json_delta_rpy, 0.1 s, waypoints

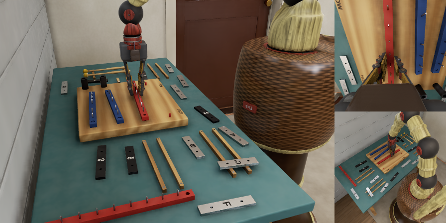R 482 -309 63, 0 0 -100, 95 -31 0, 21. Base. Camera 908 618 488, -46 -76 -46, -85 52 -1

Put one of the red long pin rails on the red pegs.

{"arm": {"position": {"x": 0.2, "y": -0.1, "z": -3.7}, "grip": 0.09}, "base": {"forward": 0.3, "left": 0.6, "turn_left": 0.0}}
